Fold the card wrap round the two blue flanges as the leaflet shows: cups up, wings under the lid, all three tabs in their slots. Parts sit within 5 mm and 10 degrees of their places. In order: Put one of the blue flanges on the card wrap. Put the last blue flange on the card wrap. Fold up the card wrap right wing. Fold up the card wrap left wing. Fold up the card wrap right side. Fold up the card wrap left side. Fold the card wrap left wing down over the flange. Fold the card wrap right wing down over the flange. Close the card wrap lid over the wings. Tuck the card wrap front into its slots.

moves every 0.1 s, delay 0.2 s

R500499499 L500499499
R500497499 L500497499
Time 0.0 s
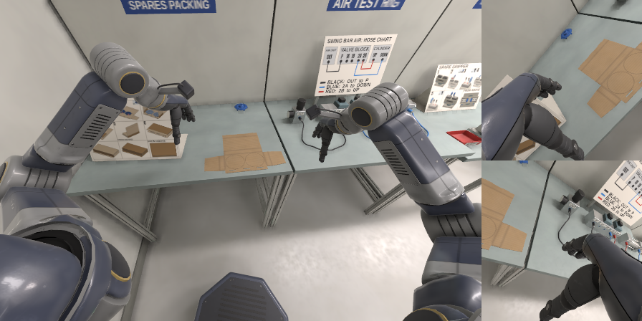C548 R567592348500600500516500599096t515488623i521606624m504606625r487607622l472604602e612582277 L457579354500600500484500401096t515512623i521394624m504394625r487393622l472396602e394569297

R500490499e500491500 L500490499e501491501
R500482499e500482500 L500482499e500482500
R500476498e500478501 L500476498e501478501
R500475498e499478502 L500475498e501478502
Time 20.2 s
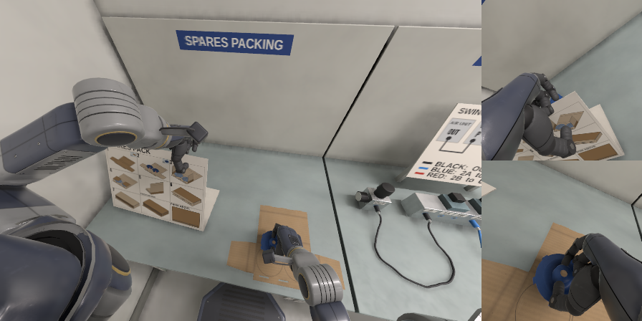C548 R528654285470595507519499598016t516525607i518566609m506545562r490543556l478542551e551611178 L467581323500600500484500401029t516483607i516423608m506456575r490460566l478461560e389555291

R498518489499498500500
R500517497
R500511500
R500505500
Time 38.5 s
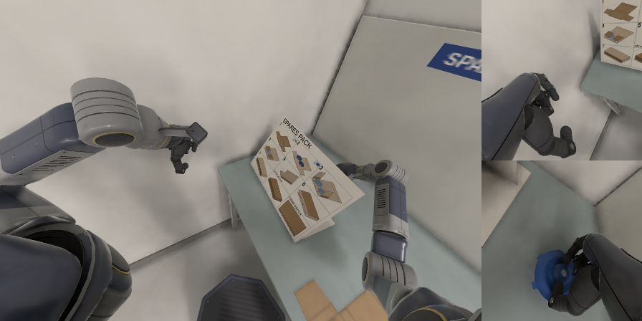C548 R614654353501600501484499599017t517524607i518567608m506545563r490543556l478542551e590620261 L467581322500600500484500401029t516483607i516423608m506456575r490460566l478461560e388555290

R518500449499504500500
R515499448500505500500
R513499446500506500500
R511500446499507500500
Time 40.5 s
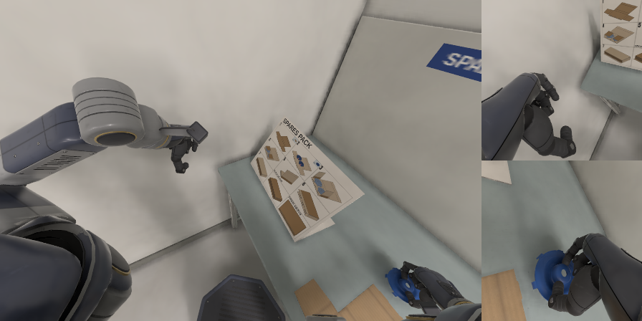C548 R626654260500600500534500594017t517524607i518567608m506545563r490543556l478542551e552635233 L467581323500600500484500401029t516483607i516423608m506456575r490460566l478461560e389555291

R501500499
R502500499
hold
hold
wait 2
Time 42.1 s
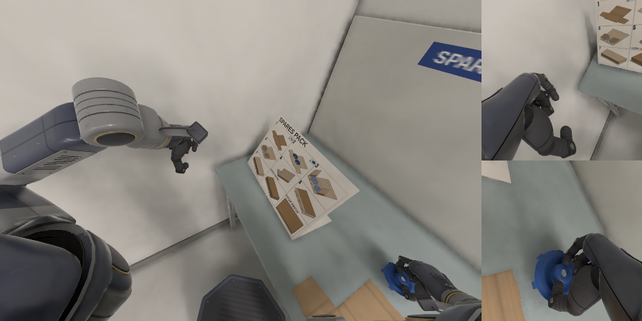C548 R625654265500600500532500595017t517524607i518567608m506545563r490543556l478542551e552635233 L467581323500600500484500401029t516483607i516423608m506456575r490460566l478461560e388555291

R496500511501498500500 B497499490
R496500512501497500500 B497499489
R496499513500497500500 B497499487
R495499514500498500500 B497499486
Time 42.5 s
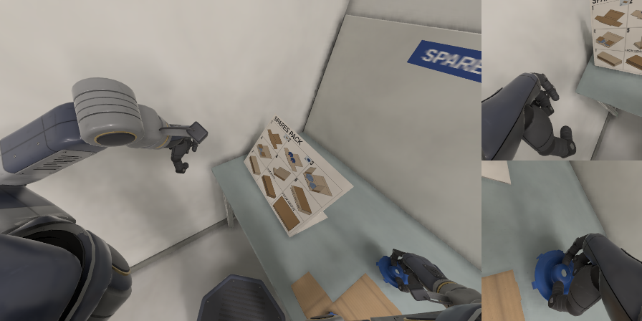C548 R623654270500600500528500596017t517524607i518567608m506545563r490543556l478542551e552635232 L467581323500600500484500401029t516483607i516423608m506456575r490460566l478461560e389555291

R494499514500498500500 B497499486
R493499515500497500500 B496499486
R494499517501497500500 B496499484
R493499517501496500500 B496499483
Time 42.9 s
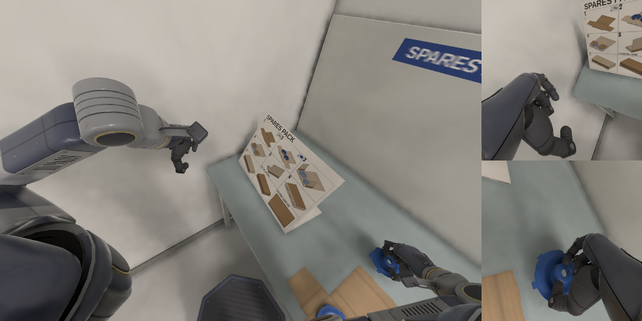C548 R621654277500600500524500597017t517524607i518567608m506545563r490543556l478542551e552635232 L467581323500600500484500401029t516483607i516423608m506456575r490460566l478461560e389555291

R492499517500496500500 B496499483
R492500519500496500500 B496499482
R491500519500497500500 B496499481
R490499519500497500500 B495498481
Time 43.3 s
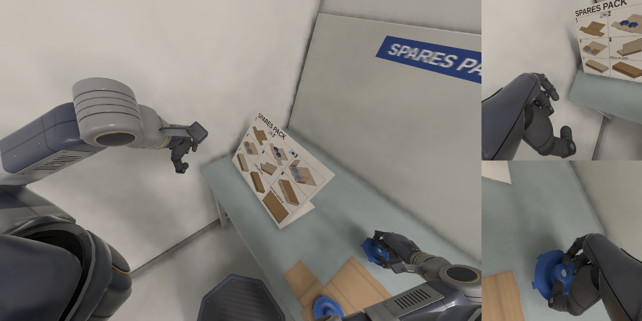C548 R618654285500600500518500598017t517524607i518567608m506545563r490543556l478542551e553635232 L467581323500600500484500401029t516483607i516423608m506456575r490460566l478461560e389555291

R489499520501496500500 B495498481
R490499520501496500500 B495499480
R489499521500495500500 B495499479
R488499522500495500500 B495498478
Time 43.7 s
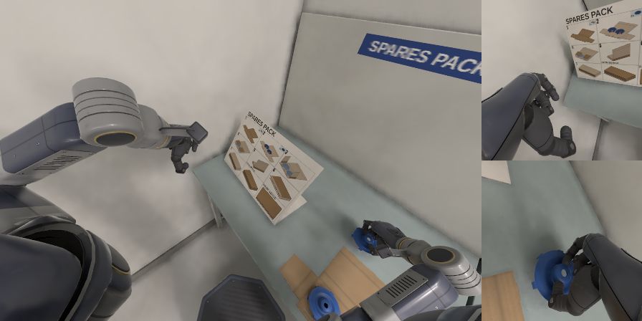C548 R613654295500600500513500599017t517524607i518567608m506545563r490543556l478542551e554635231 L467581323500600500484500401029t516483607i516423608m506456575r490460566l478461560e388555291

R487499522501496500500 B495498478
R487499522501496500500 B494499477
R486499521500495500500 B494499477
R485499521500495500500 B494498477
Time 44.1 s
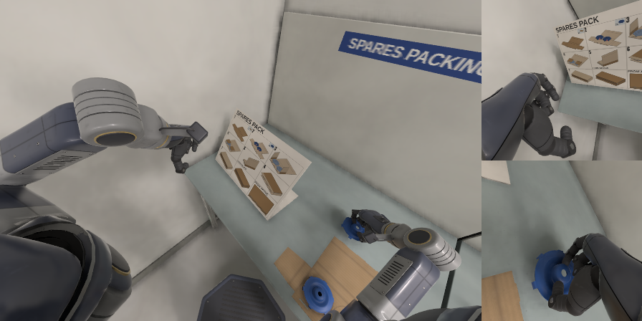C548 R607654305500600500506500600017t517524607i518567608m506545563r490543556l478542551e557635232 L467581323500600500484500401029t516483607i516423608m506456575r490460566l478461560e388555291

R484499522501496500500 B495498477
R484499522501495500500 B495498476
R484499522500495500500e513499503 B494498475
R483499522500495500500 B494499475
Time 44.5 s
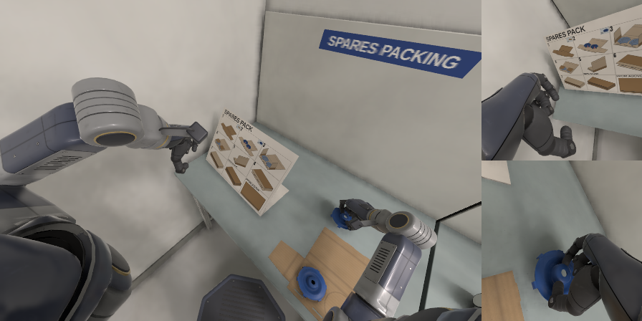C548 R601654315500600500498500600017t517524607i518567608m506545563r490543556l478542551e561635234 L467581323500600500484500401029t516483607i516423608m506456575r490460566l478461560e389555291

R483499521501495500500 B494499476
R481499522501495500500 B494498476
R480499521500495500500 B494498475
R481499521500495500500 B494498475
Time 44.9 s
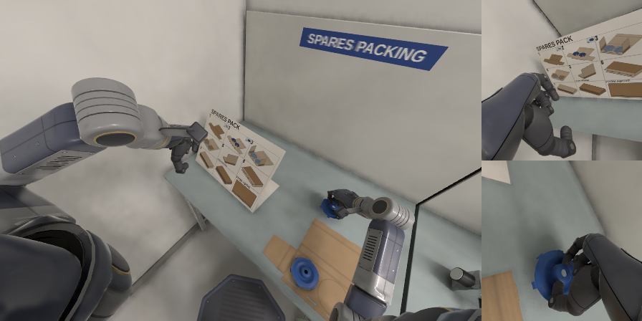C548 R593654325500600500491500600017t517524607i518567608m506545563r490543556l478542551e567634236 L467581323500600500484500401029t516483607i516423608m506456575r490460566l478461560e389555291

R481499520501495500500 B494498475
R480499519501495500500 B494498476
R480499519501495500500 B494499476
R479499519500495501500 B494499475
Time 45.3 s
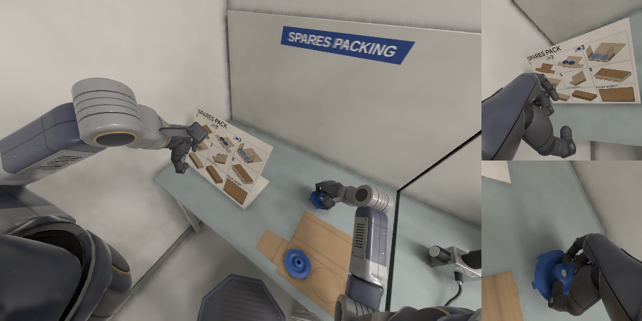C548 R584654334500600500483500599017t517524607i518567608m506545563r490543556l478542551e571633241 L467581323500600500484500401029t516483607i516423608m506456575r490460566l478461560e388555291

R479499519500495501500 B494498475
R479499518501496500500 B494498476
R480499517501496500500 B494498476
R480499517500495500500 B495498476
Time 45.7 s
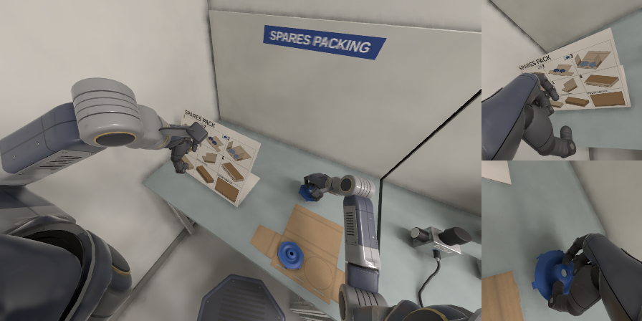C548 R575655343500600500476500597017t517524607i518567608m506545563r490543556l478542551e575631247 L467581323500600500484500401029t516483607i516423608m506456575r490460566l478461560e389555290

R479498516500495500500 B495499477
R478499515501495500500e507493515 B494499477
R478499515501496500500 B494498478
R480498514500496500500 B495498478
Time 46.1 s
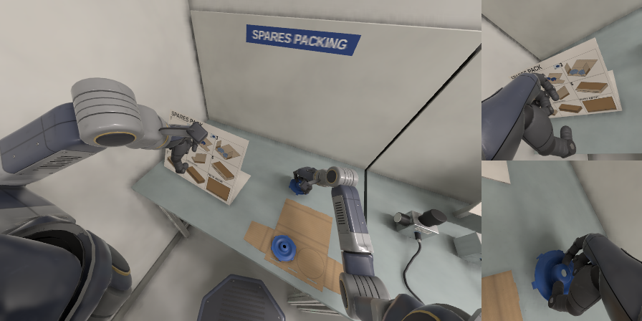C548 R565655351500600500468500595017t517524607i518567608m506545563r490543556l478542551e578628253 L467581322500600500484500401029t516483607i516423608m506456575r490460566l478461560e389555290

R480498513500496500500 B495499478
R480499513501496500500 B495499479
R480499512501496500500 B495498480
R480499511500496500500 B495498480
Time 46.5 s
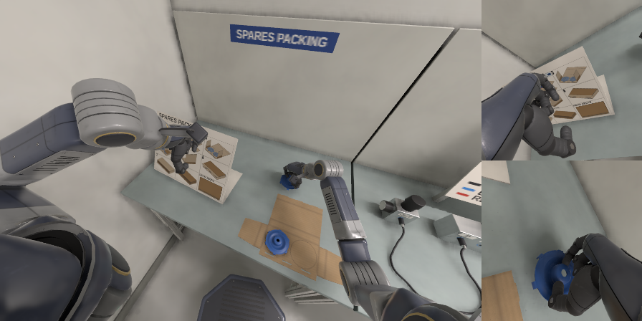C548 R556655357500600500463500593017t517524607i518567608m506545563r490543556l478542551e578626261 L467581322500600500484500401029t516483607i516423608m506456575r490460566l478461560e388555290

R481499510500496501500 B495499480
R482499510501496501500 B496499481
R482499509501496500500 B496499482
R482499509500497500500 B496499483
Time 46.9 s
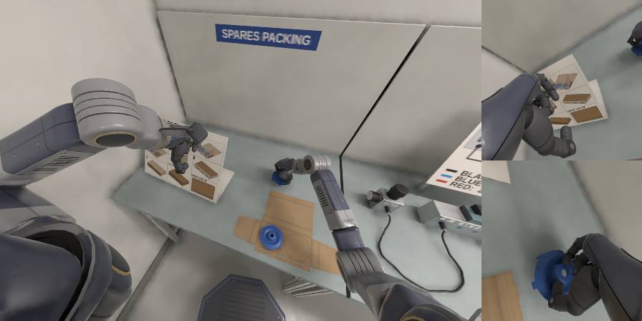C548 R548655363500600500457500590017t517524607i518567608m506545563r490543556l478542551e578623267 L467581322500600500484500401029t516483607i516423608m506456575r490460566l478461560e389555290

R484499508500497500500 B496499484
R484498507501497500500 B496499485
R485498506501497500500 B496499485
R486499506500497500500 B497499485
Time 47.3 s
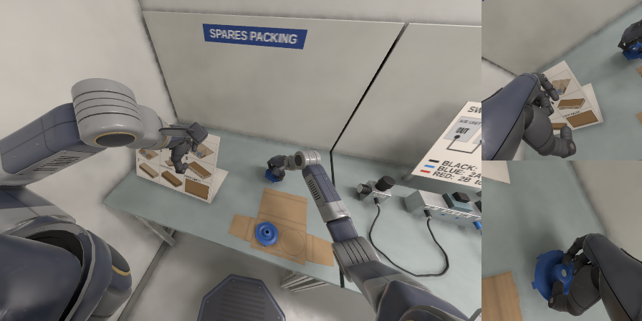C548 R540655367500600500453500588017t517524607i518567608m506545563r490543556l478542551e576620272 L467581322500600500484500401029t516483607i516423608m506456575r490460566l478461560e389555290

R487499506500497500500 B497499486
R487499506 B497499488
R488499504500498500500 B497499489
R489498503500497500500 B498499490
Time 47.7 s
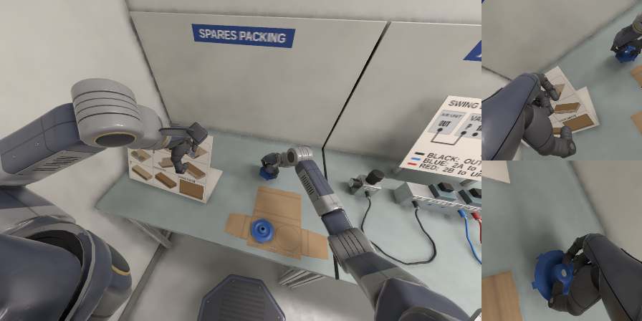C548 R534655370500600500449500586017t517524607i518567608m506545563r490543556l478542551e574618276 L467581322500600500484500401029t516483607i516423608m506456575r490460566l478461560e389555290

R490498503 B498499490
R491499503501499501500 B498499491
R493499503501499501500 B498499492
R493499502500498500500 B498500493
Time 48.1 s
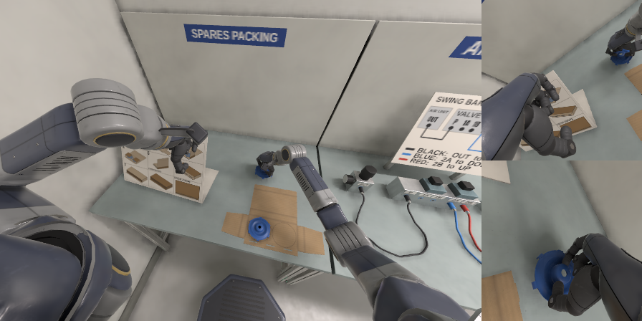C548 R529655372500600500447500585017t517524607i518567608m506545563r490543556l478542551e572616279 L467581322500600500484500401029t516483607i516423608m506456575r490460566l478461560e389555290

R494499501 B498500494
R495498500500499500500 B499500495
R496498500 B499499497
R498499500 B499500497
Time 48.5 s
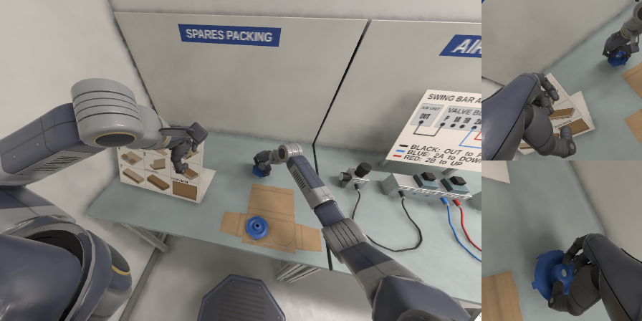C548 R526654373500600500445500583017t517524607i518567608m506545563r490543556l478542551e571615281 L467581322500600500484500401029t516483607i516423608m506456575r490460566l478461560e389555290

hold
R500499499
hold
hold
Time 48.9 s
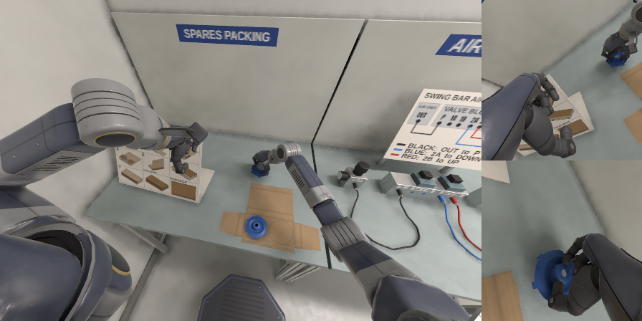C548 R525655373500600500445500583017t517524607i518567608m506545563r490543556l478542551e571615281 L467581322500600500484500401029t516483607i516423608m506456575r490460566l478461560e389555290

hold
R503499489 L506508499501502500500
R505498477 L511519500501503500500
R509499463 L516530500501505500500
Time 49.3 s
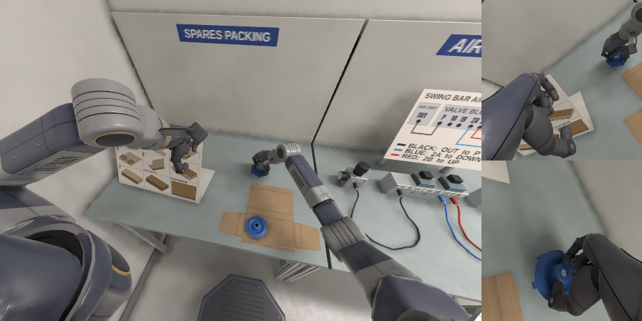C548 R525655373500600500445500583017t517524607i518567608m506545563r490543556l478542551e571615281 L468581322500600500484500401029t516483607i516423608m506456575r490460566l478461560e389555290

R511499453 L519538501502506499500
R512499448 L521542501503507499500e504523506
R512499447 L520544501503507499500e504523504
R512500447 L517545500502507499500e504526501
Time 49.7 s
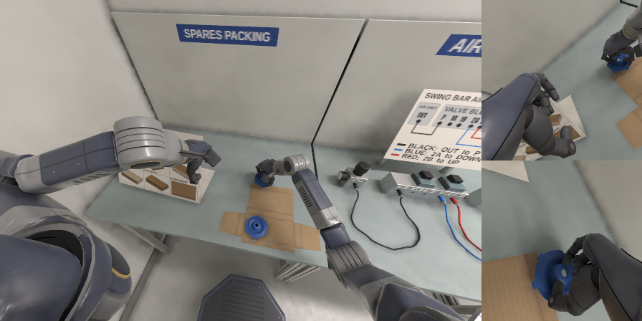C548 R529654356500600501445499583017t517524607i518567608m506545563r490543556l478542551e573624268 L475596324501600502476502403029t516483607i516423608m506456575r490460566l478461560e391563293

R512500447499501500500 L513545499502507499500e503527496
R512499447 L509544499503506499500e500527491
R511499446 L506544498503505499500e498527487
R511499446 L503544497502505499500e497524484
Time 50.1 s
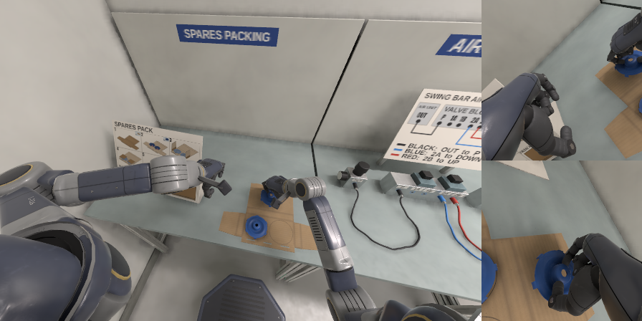C548 R535654330499600501446499584017t517524607i518567608m506545563r490543556l478542551e565634240 L482619324503600505464505407029t516483607i516423608m506456575r490460566l478461560e392576293

R511500448 L500543496502505500500e496521482
R510504455499500499500 L499543496502505500500e495519481
R508509464 L499543495501505499500e496517481
R505515478 L498543496501505499500e497516481
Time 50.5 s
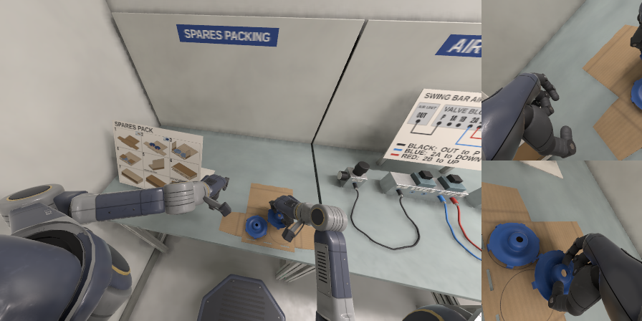C548 R540654309499600501446499584017t517524607i518567608m506545563r490543556l478542551e545633219 L482638324503600507457508410029t516483607i516423608m506456575r490460566l478461560e391586286

R503518491 L498541496502505500500e499515483
R501516498 L499534496501504500500e500512488
R501510499 L500525497501503499500e500509491
R500504499 L500512498e500505495
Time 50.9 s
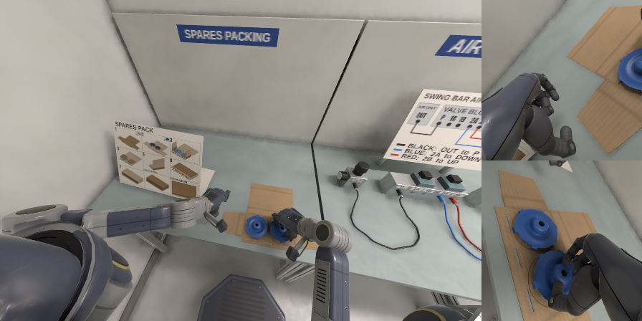C548 R541661304500600500446500584017t517524607i518567608m506545563r490543556l478542551e537630212 L482656322505600508451510413029t516483607i516423608m506456575r490460566l478461560e390592279

L500503498e500502498
hold
hold
hold
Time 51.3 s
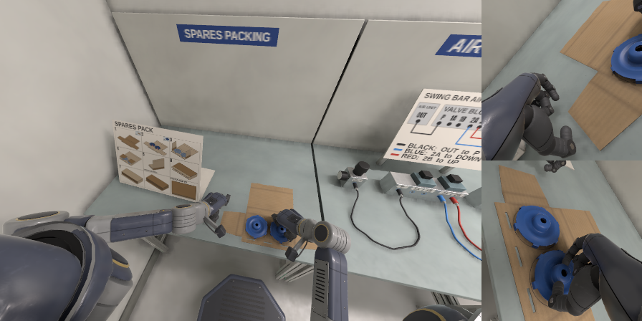C548 R541662304500600500446500584017t517524607i518567608m506545563r490543556l478542551e537630212 L482659322506599509450511414029t516483607i516423608m506456575r490460566l478461560e390593277

hold
R500499499
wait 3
R501500499t500502499i501495498
Rt500501500i500499500
Rt500499500i500501500
Rt500497500i500503500
Rt499495500i499504500
Rt499494500i499508500m500499502r500499501l500499501
Rt498495500i498510499m500499505r500499502
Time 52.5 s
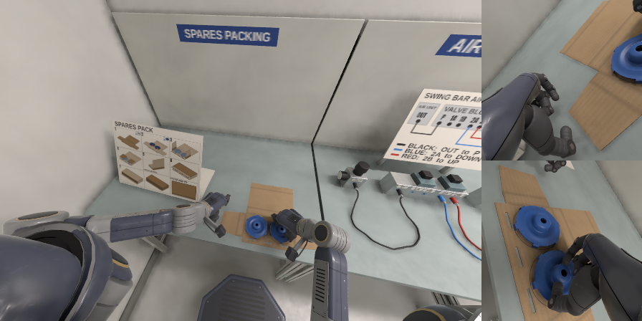C548 R541662304500600500446500584020t517522607i518569608m506545563r490543556l478542551e537630212 L482659322506599509450511414029t516483607i516423608m506456575r490460566l478461560e390593277

Rt499497500i498509499m500500506r500498506l501498505
Ri499506499m500500506r500499504l500499504
Ri500499500m500500506l501498504
Rm500499505r500500502l501498503
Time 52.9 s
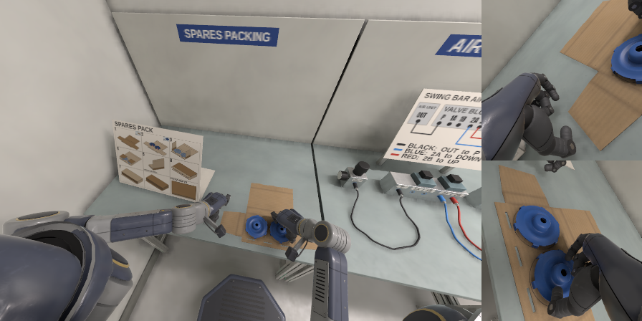C548 R541662304500600500446500584031t516517607i516580607m506545569r490541561l479540555e537630212 L482659322506599509450511414029t516483607i516423608m506456575r490460566l478461560e390593277

Rl501499503
R500497498r500500502
R500490498m500500501r500500502
R502483499r500500502l500500501
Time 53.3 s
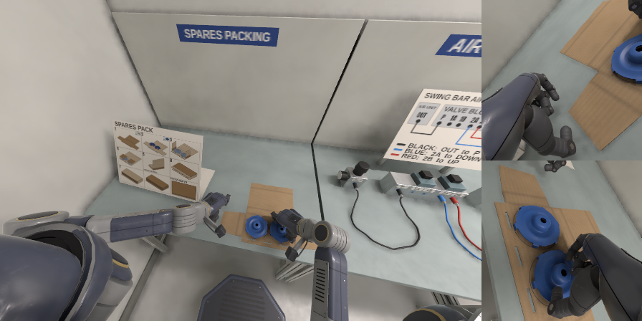C548 R541662303500600500446500584029t516517607i516578607m506544573r490541563l479538558e537630212 L482659322506599509450511414029t516483607i516423608m506456575r490460566l478461560e390593277

R508478499501502500500r500500502
R518479500501505501500r500500502
R535489500502510502500l500501501
R548498499504514501500
